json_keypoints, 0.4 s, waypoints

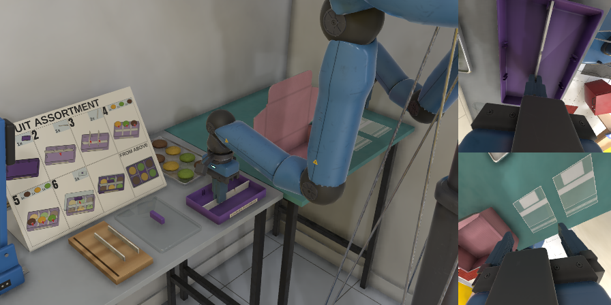R 578 -239 127, 0 0 -100, 0 -100 0, 94. L 424 318 26, 0 0 -100, -94 -33 0, 2. Base. Camera -625 843 849, 77 -40 -50, -45 -89 3
{"right": {"points": [578.1, -239.3, 247.4, 578.0, -182.3, 127.4, 578.0, -296.3, 127.4]}, "left": {"points": [424.5, 318.4, 146.4, 414.0, 314.6, 26.4, 435.0, 321.9, 26.4]}, "base": [0.0, 0.0, 0.000]}

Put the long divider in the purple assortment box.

{"right": {"points": [578.7, -239.2, 247.1, 578.5, -182.2, 127.0, 578.5, -296.2, 127.1]}, "left": {"points": [425.1, 317.7, 145.2, 407.6, 311.6, 25.2, 441.9, 323.5, 25.1]}, "base": [-0.1, -0.1, 0.000]}
